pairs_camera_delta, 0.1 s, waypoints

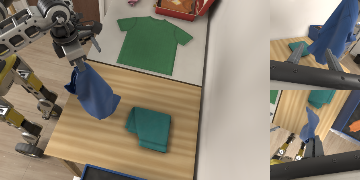R -169 -75 684, 9 53 84, 45 73 -51, 3. L -187 -163 941, 55 80 -25, -82 46 -34, 60. Base. Camera 1836, 8 -50 -86

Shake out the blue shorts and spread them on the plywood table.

R: position x=+0 y=-1 z=+0 rotation rx=-0.1 ry=-0.1 rz=-0.3 grip=-3 | L: position x=+0 y=-1 z=-1 rotation rx=+0.5 ry=-0.1 rz=+0.1 | base forward=+0 left=+0 turn_left=+0.0
